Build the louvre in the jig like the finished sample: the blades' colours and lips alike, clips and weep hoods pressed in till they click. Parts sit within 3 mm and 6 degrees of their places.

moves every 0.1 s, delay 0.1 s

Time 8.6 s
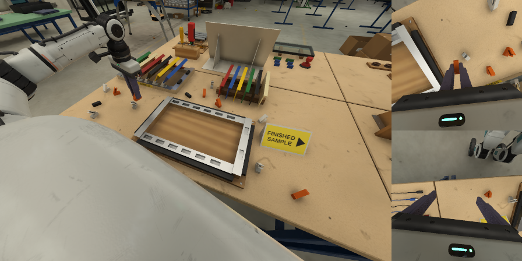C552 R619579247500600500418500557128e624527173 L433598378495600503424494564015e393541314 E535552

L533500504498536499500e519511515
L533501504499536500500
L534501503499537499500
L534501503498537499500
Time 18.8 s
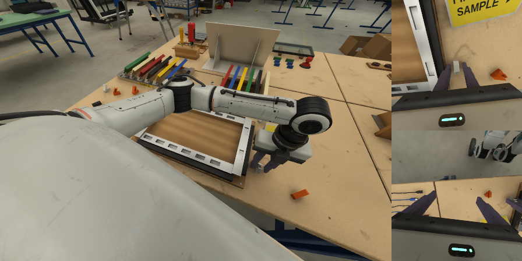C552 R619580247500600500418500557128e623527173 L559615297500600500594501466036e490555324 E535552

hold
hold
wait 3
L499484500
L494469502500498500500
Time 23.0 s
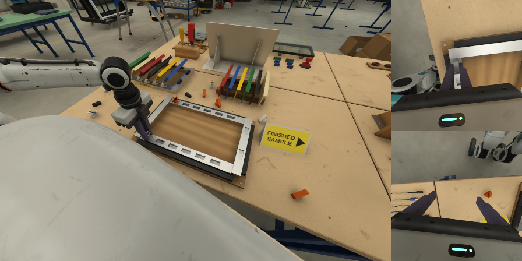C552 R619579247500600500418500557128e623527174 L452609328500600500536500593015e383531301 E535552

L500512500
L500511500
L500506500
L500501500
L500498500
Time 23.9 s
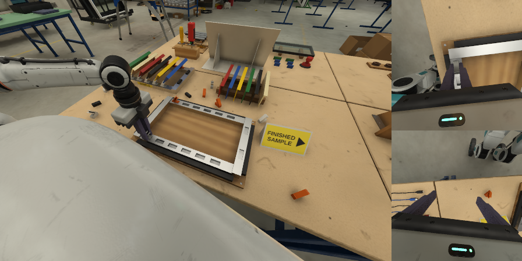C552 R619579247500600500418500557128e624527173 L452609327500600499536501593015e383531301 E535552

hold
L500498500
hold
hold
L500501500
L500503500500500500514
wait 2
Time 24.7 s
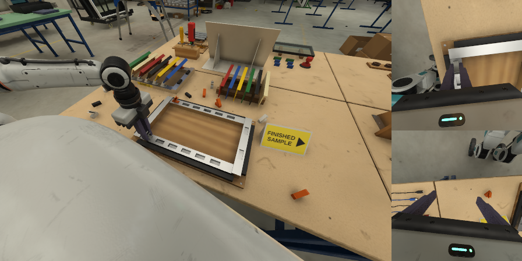C552 R619579247500600500418500557128e624527173 L452609327500600500536500593015e383531301 E535552

hold
hold
hold
hold
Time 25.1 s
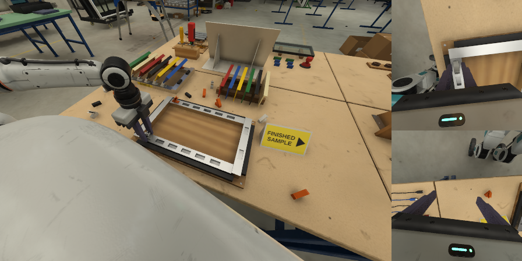C552 R619579247500600500418500557128e623527173 L452609327500600499536501593029e383531301 E535552

hold
L500488500
L499476502500501500500
L493474513500505500500
L485478525500511500509
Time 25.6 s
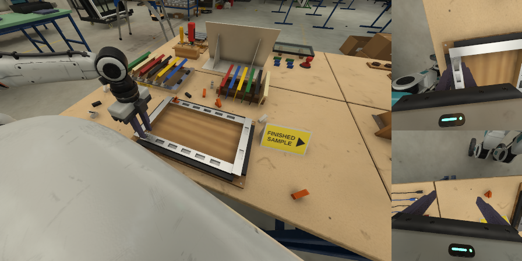C552 R619579247500600500418500557128e623527173 L452603328500600499537501593029e383531300 E535552

L477487539500521500500
L471495549500531500500
L469499554500536500500
L469500554501537500500
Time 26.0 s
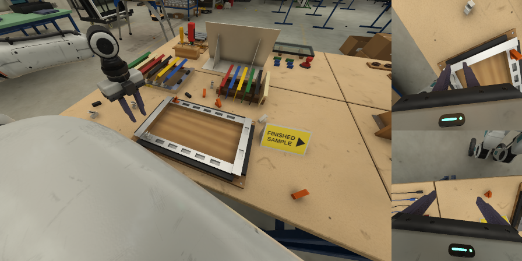C552 R619579247500600500418500557128e623527173 L441598346500600499568501573038e382530300 E535552

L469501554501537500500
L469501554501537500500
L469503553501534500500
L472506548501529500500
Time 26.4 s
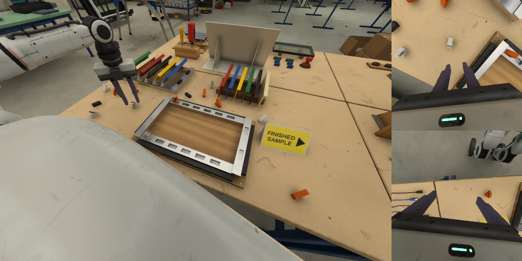C552 R619579247500600500418500557128e624527173 L427598370501600498596500527038e386533306 E535552

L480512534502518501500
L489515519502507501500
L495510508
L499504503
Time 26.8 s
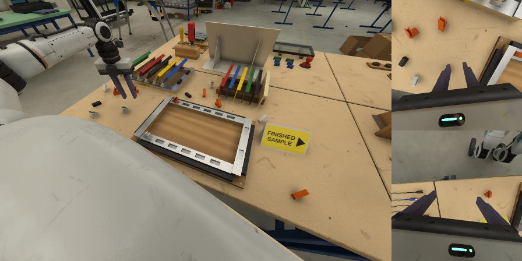C552 R619579247500600500418500557128e623527173 L420602382501600499600499505038e392536313 E535552

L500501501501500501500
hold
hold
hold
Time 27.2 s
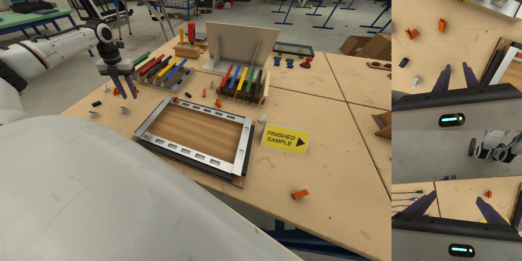C552 R619579247500600500418500557128e623527173 L420603382500600500600500505038e392536313 E535552

hold
L495493494
L488488488500499500500
L481491481500498499500
L477498477500498499500
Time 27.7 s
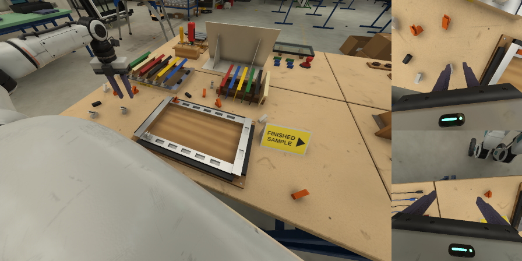C552 R619579247500600500418500557128e623527173 L416600379500600500600500506038e389535310 E535552

L482506483500499500500
L491511491e494499491
L497509497
hold
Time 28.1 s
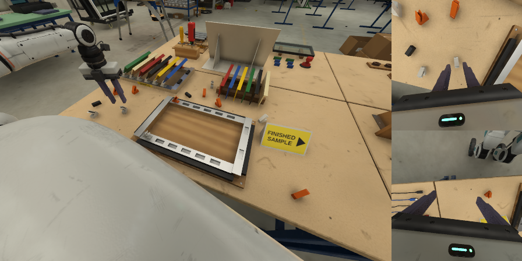C552 R619579247500600500418500557128e623526173 L410602373500600500600500507038e384531302 E535552

hold
hold
hold
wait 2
L500513499500499500500
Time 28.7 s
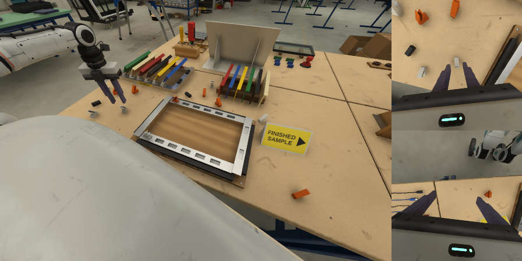C552 R619578247500600500418500557128e624526173 L410602373500600500600500507038e384531302 E535552

L501526499
L501528499
L500523500
L500513500
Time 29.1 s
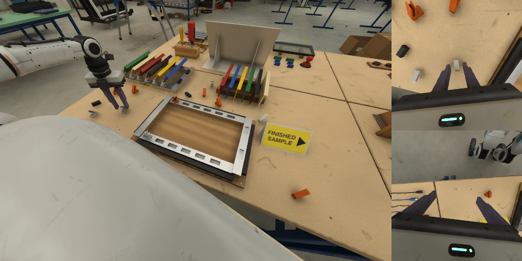C552 R619578247500600500418500557128e624526173 L410612372500600500600500508038e384531303 E535552

hold
hold
L500500500500500500462
hold
hold
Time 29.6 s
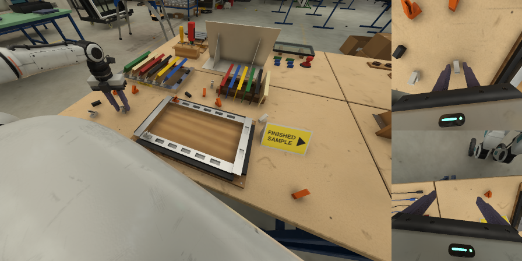C552 R619578247500600500418500557128e624526173 L410614372500600500600500508038e384532303 E535552

hold
hold
hold
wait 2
L501486499500499500500
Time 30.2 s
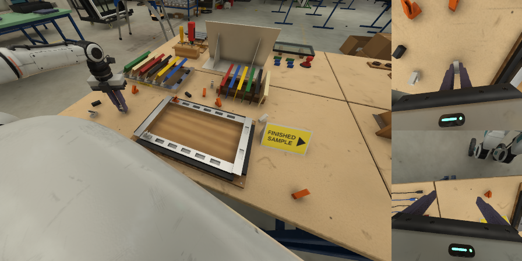C552 R619578247500600500418500557128e624526173 L410614372500600500600500508015e384532303 E535552

L504471497500498500500
L515464489500494500500
L528465479500489500500
L539477471499484500500
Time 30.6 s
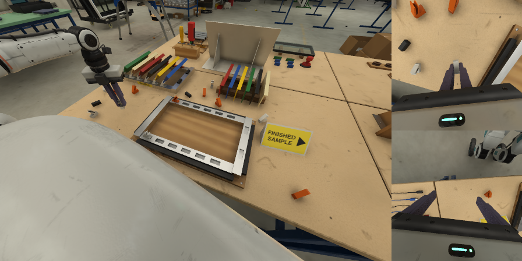C552 R619578247500600500418500557128e624526173 L415602369500600501599500515015e383530301 E535552

L546490465499481500500
L550498463499480500500
L550500463499479499500
L550500463499479499500
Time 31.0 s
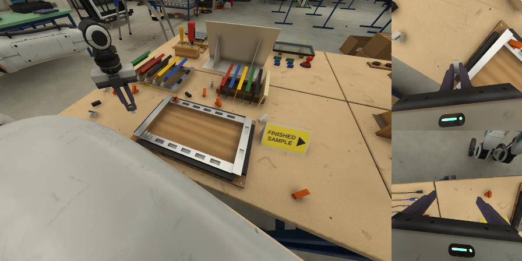C552 R619578247500600500418500557128e624526173 L435597354499600501591500542015e382529300 E535552

L550501462499479499500
L550501463499480499500
L550501463499480499500
L550501463499479500500
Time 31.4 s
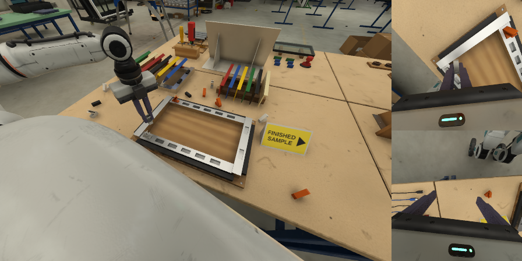C552 R619578247500600500418500557128e624526174 L456597338500600501573500568015e386532306 E535552

L549500462499479500500e535518536
L550500463499479499500
L549501464499481499500
L545504466499485500500
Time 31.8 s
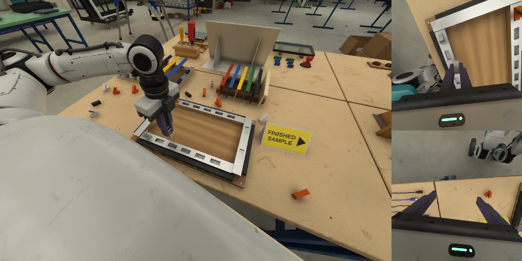C552 R619578247500600500418500557128e624526174 L478597322500600500549500587015e401540322 E535552

L540507470500490500500
L526512481500495499500
L511516492
L502511498
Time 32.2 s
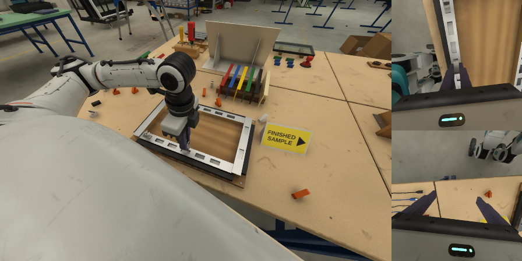C552 R619578247500600500418500557128e623526174 L492601311500600500538500593015e422548332 E535552

hold
L500500500
hold
hold
hold
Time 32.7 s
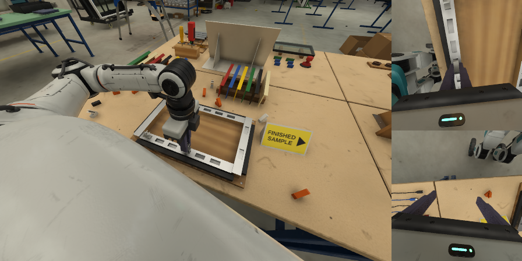C552 R619578247500600500418500557128e624526173 L493603311500600500538500593015e422549332 E535552

hold
L499499500498500496500
L499499500496500492500
L499499500495499489500
L500499500495499489500
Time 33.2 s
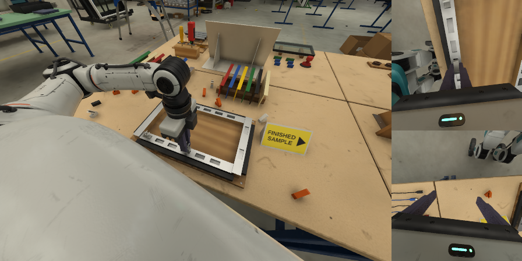C552 R619578247500600500418500557128e623526173 L492603311506600497538500593015e416548330 E535552

L499499500496500489500
L500499500496500489500
L500498500495500489500
L499498500495500489500
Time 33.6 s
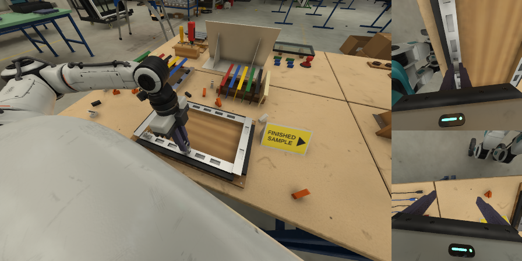C552 R619578247500600500418500557128e624526173 L492602311523597491537500593015e402544322 E535552

L499498500495499490500
L499498501496499491500
L499498501498500494500
hold
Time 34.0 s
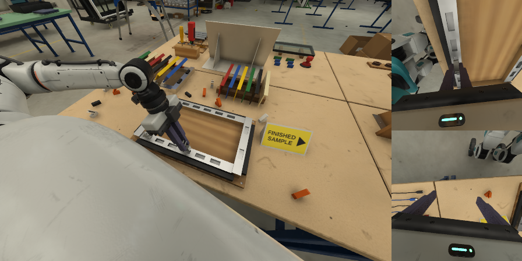C552 R619578247500600500418500557128e624526173 L492602311537592484537501593015e392538313 E535552

hold
hold
hold
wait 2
L501501500502500504500
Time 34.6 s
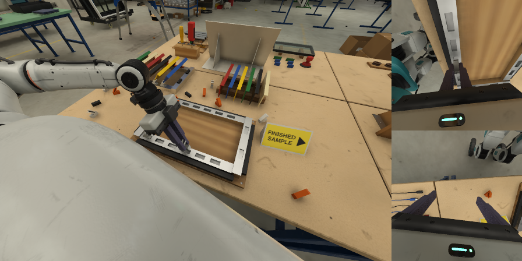C552 R619578247500600500418500557128e624526173 L492601311539591484537501593015e391537312 E535552

L501503499503500509500
L501503500504500511500
L501502500505500511500
L500502500505500511500
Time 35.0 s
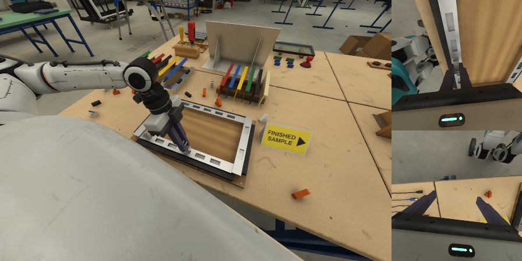C552 R619578247500600500418500557128e623526173 L492602311529595487537501593015e397542318 E535552

L500502500504500511500
L500501500504500511500
L500501500505501511500
L500501500505501510500
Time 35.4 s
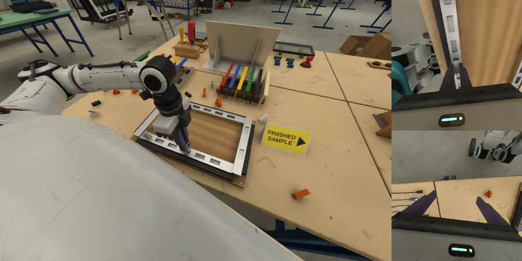C552 R619578247500600500418500557128e624526173 L492603311513599494537501593015e410548326 E535552

L501501500504500509500
L501501500503500506500
hold
hold
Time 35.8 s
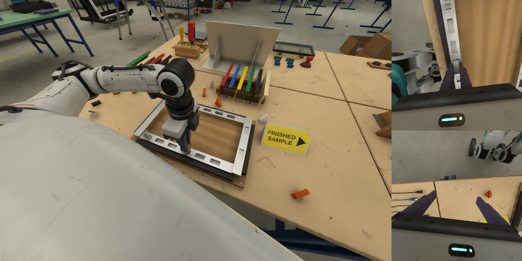C552 R619578247500600500418500557128e623526173 L492603311500600500537500593015e421551331 E535552

hold
hold
hold
hold
L500502500e499498500
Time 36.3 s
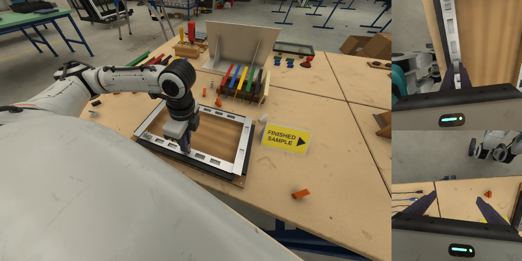C552 R619578247500600500418500557128e623526173 L492603311500600500537500593015e422551331 E535552

L500505499e497498500
L500506499
L501506499
L501506499
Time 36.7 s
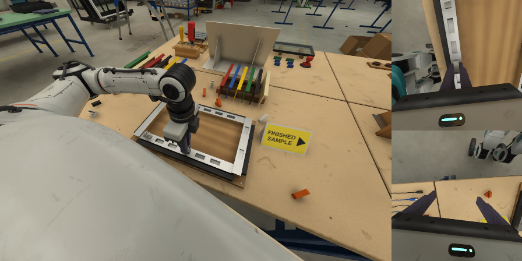C552 R619579247500600500418500557128e624526173 L492606311500600500537500593015e421551331 E535552

L500507500
L500508500
L500509500499500499500
L500510500
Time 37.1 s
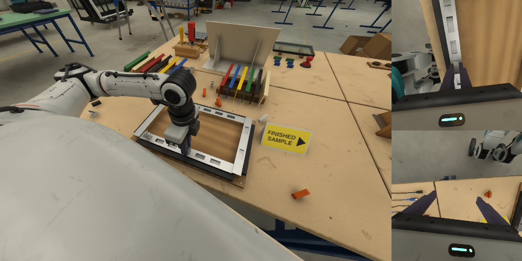C552 R619579247500600500418500557128e624526173 L493608311500600500537500593015e421552331 E535552

L500512500
L500512499
L500511499
L500506499
L500501499
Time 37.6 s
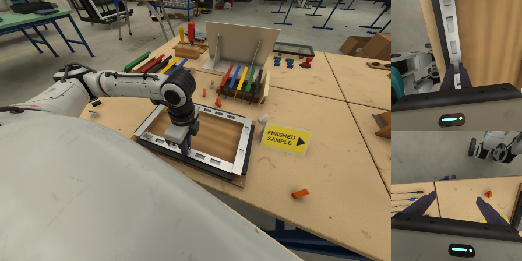C552 R619579247500600500418500557128e624526174 L493609311500600500537500593015e421552331 E535552

L500498499
L500496500
hold
hold
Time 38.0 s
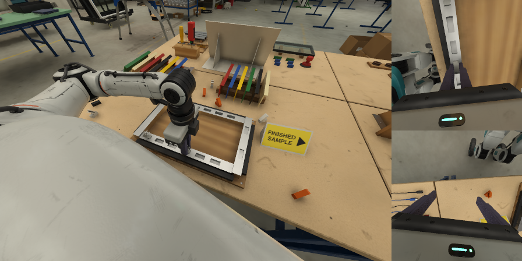C552 R619578247500600500418500557128e623526173 L492608311500600499537501593015e421552331 E535552

hold
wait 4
L500501500
L500503500501500499514
hold
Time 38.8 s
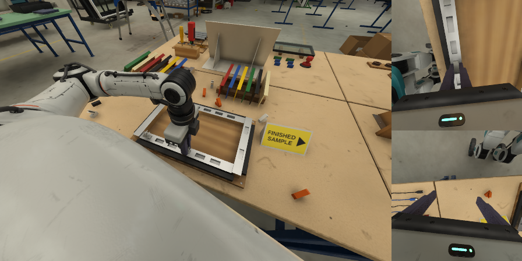C552 R619579247500600500418500557128e623526173 L492608311500600500537500593015e421552331 E535552

hold
hold
hold
hold
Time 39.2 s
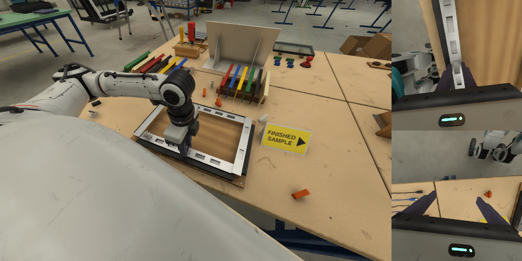C552 R619579247500600500418500557128e624526173 L492608311501600500538500593029e420552331 E535552

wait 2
L500489500
L501476500
L508469503500499500500
L518469509500497499509
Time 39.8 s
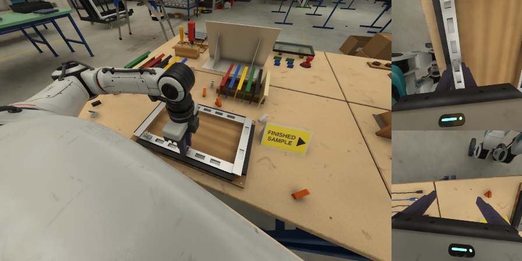C552 R619579247500600500418500557128e624526173 L493603311501600500537499593029e421550331 E535552

L534477518501494496500
L548487525502490493500
L555495528502488491500
L557499529502486489500
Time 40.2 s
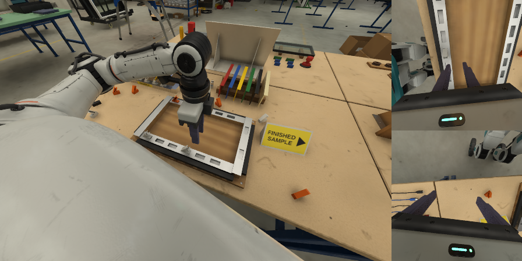C552 R619579247500600500418500557128e624526173 L506593318506600502529496596038e433548335 E535552

L557500529501486489500
L556500529501487489500e527502502
L557500530501487488500
L557499530501486488500
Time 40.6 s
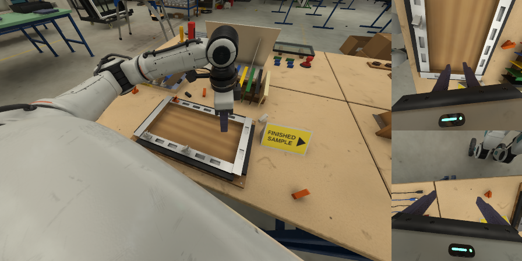C552 R619578247500600500418500557128e624526173 L531593330520598505508493599038e446549337 E535552

L557499530500486488500
L557499530500487487500
L557500529499487487500
L556501529499488488500
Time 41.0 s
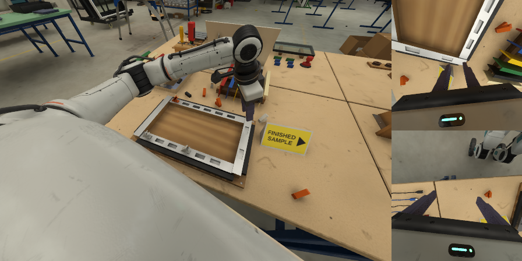C552 R619578247500600500418500557128e623526173 L556592343535593510486494599038e460551336 E535552

L554506528499490489500
L548512525499492491500
L531519517500495495500
L514521509e508506495
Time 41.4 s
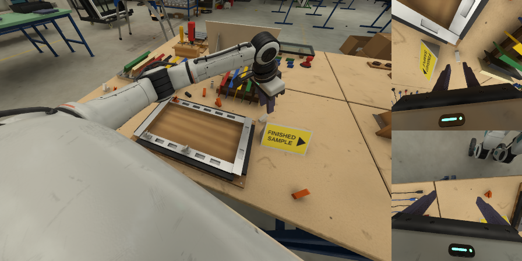C552 R619578247500600500418500557128e623526173 L579594355546588513471501596038e476553331 E535552

L504514503
L501505501
hold
hold
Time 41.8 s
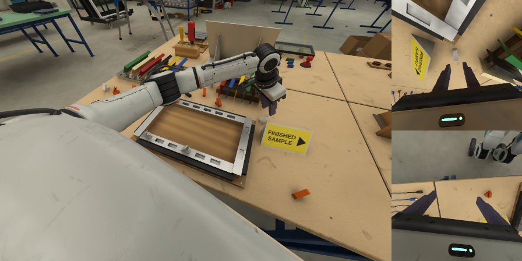C552 R619578247500600500418500557128e624526173 L583600357547587515470501595038e479554330 E535552

hold
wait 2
L500513500
L500525500500500499500
L500529500
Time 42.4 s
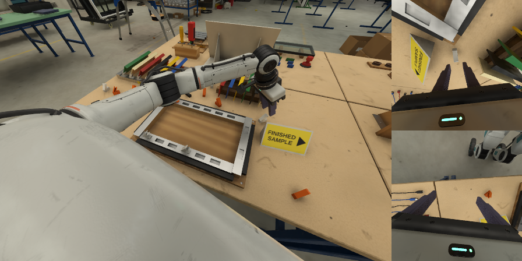C552 R619578247500600500418500557128e624526174 L582602357547587515470500595038e478555330 E535552

L500523500
L500513499
L500504500
hold
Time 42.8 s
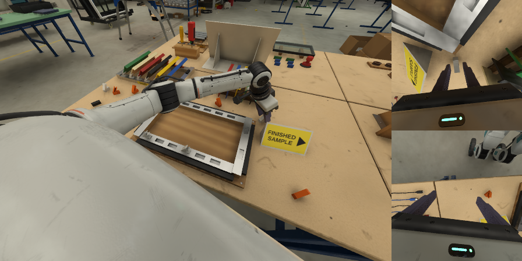C552 R619578247500600500418500557128e623526173 L582612357548586515470501595038e477560328 E535552

L500500500500500500462
hold
hold
hold
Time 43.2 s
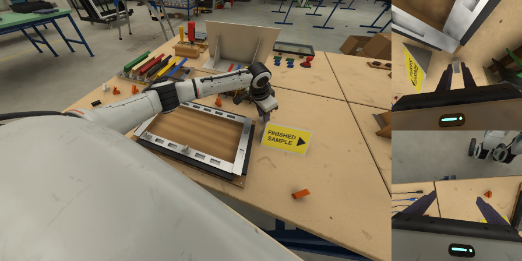C552 R619578247500600500418500557128e623526173 L582612357548586515470501595017e477560328 E535552

hold
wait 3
L499485500
L495470499500501500500
L479463494500503501500
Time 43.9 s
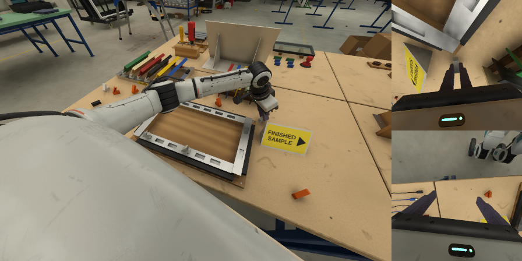C552 R619578247500600500418500557128e623526173 L582610357548586515470501595015e477559329 E535552

L463466489500506501500e464489515
L450478485500509501500e451495514
L442492482499511502500e445502509
L439500481499512502500e442503504
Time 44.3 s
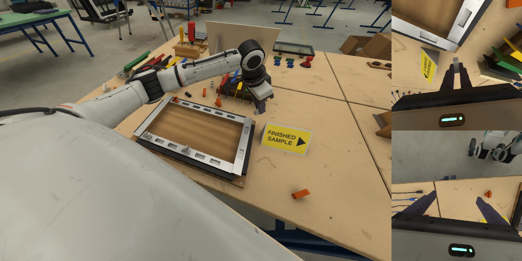C552 R619578247500600500418500557128e624526173 L568596353549586512477499597015e463556334 E535552

L439501481499512502500
L438501481498512502500
L438502481498512501500
L439502481499512501500
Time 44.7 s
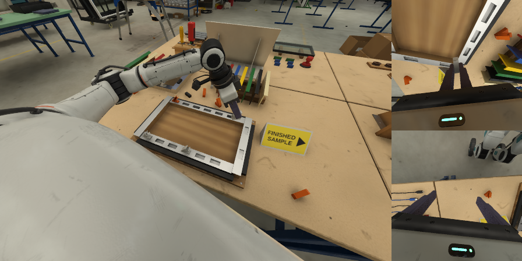C552 R619579247500600500418500557128e624526173 L542596345549587503494499600015e437556334 E535552

L439501480499512501500
L439501480499512501500
L438501481499513500500
L438501481499513500500
